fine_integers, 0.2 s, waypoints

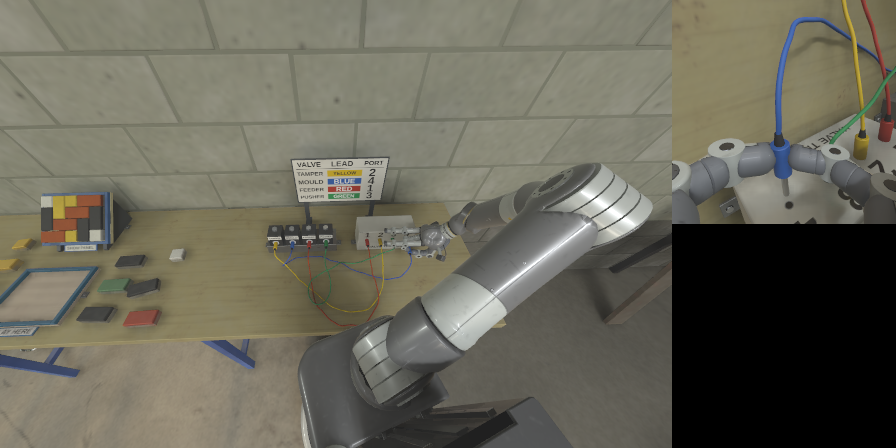R 400 -325 71, 28 47 -84, 40 74 55, 8, tips 0 -19 156, 30 125 157, 0 13 159, -30 126 156. Base. Camera 13 130 834, 62 -23 -75, -34 -94 0
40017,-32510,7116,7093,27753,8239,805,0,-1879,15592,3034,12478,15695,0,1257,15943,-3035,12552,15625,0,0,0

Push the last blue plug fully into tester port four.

40899,-32740,7303,7102,27750,8238,0,0,-491,14862,3034,12577,15604,0,-1243,14264,-3034,12601,15589,15,0,1
